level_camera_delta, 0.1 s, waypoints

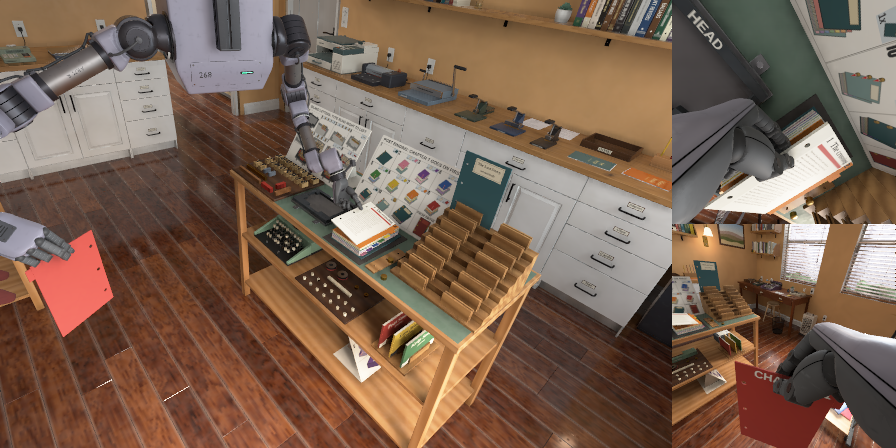R -529 560 648, 33 85 41, 90 -15 -40, 0, tips 15 40 124, 21 52 126, 5 51 125, -12 43 55, -28 40 51. L 159 793 1277, 67 26 -69, 17 -97 -20, 0, tips 15 -42 124, 21 -54 125, 5 -54 125, -12 -43 56, -28 -40 50. Base. Camera 867, 5 56 82, 100 -8 0

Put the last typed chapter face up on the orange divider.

R500499500501500500500t504526488i499485494m500490495r500500500l500500500 L497507503507500506500t502491497i500505498m500504498r500500500l500501501 B500500500
